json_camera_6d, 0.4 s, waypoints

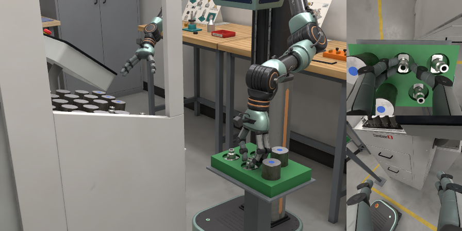R -154 -195 2069, -25 81 -53, -91 0 42, 126, tips 0 -75 146, 12 74 147, -12 74 147. L 220 124 1338, -10 97 24, -55 -26 79, 26, tips 0 21 144, 12 -19 146, -12 -24 146. Base. Camera 620, -3 -94 -35
{"right": {"position": [-0.154, -0.195, 2.069], "rotation": [-0.338, -0.584, -0.738, -0.909, -0.002, 0.418], "gripper": 0.126, "thumb": [0.000, -0.075, 0.146], "index": [0.012, 0.074, 0.147], "middle": [-0.012, 0.074, 0.147]}, "left": {"position": [0.220, 0.124, 1.338], "rotation": [-0.828, 0.052, -0.558, -0.551, -0.256, 0.794], "gripper": 0.026, "thumb": [0.000, 0.021, 0.144], "index": [0.012, -0.019, 0.146], "middle": [-0.012, -0.024, 0.146]}, "base": [0.000, 0.000, 0.000]}

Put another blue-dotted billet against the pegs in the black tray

{"right": {"position": [-0.154, -0.195, 2.069], "rotation": [-0.338, -0.584, -0.738, -0.908, -0.002, 0.418], "gripper": 0.126, "thumb": [0.000, -0.075, 0.146], "index": [0.012, 0.074, 0.147], "middle": [-0.012, 0.074, 0.147]}, "left": {"position": [0.228, 0.072, 1.321], "rotation": [-0.663, 0.011, -0.748, -0.736, -0.187, 0.650], "gripper": 0.057, "thumb": [0.000, 0.037, 0.145], "index": [0.012, -0.036, 0.147], "middle": [-0.012, -0.036, 0.146]}, "base": [0.000, 0.000, 0.000]}
